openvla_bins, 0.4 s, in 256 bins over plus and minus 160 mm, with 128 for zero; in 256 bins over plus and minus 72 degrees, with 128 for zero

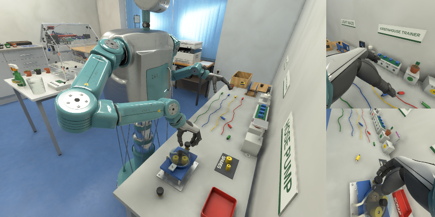R 105 153 677, -5 87 50, 98 -6 19, 33, tips 15 23 124, 24 71 126, 6 71 126. L 388 -124 1003, 31 91 -29, -94 23 -26, 96, tips 15 12 123, 21 -106 124, 4 -106 125. Base. Camera 575, 4 -87 -49

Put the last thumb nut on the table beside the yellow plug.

129 128 128 125 199 167 77 129 131 128 128 125 128 128 124 128 128 128 128 128 128 128 255 128 128 128 128 128 128 128 128 128 128 128 128
